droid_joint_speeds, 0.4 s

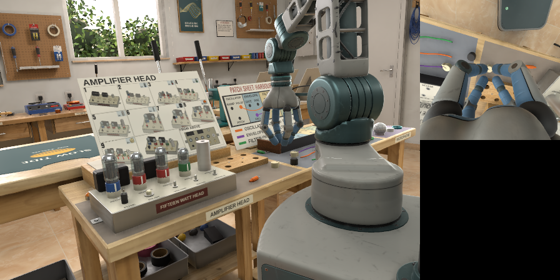R joints 71 -30 -3 129 -1 55 -83, 324 -332 94, 0 1 -100, 74 68 1, 21, tips 0 -20 158, 19 0 158, 0 20 158, -19 0 158. Torso joints 558. Base. Camera -30 525 306, 57 -79 -22, -82 -58 -7

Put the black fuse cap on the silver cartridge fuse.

[0.16, 0.13, 0.39, -0.16, 0.00, -0.23, -0.33, 0.87, 0.000, 0.000, 0.000, 0.000, 0.000, 0.000, 0.000, 0.000, 0.000, 0.000, 0.000, 0.000, 0.000, 0.000, 0.000, 0.000]
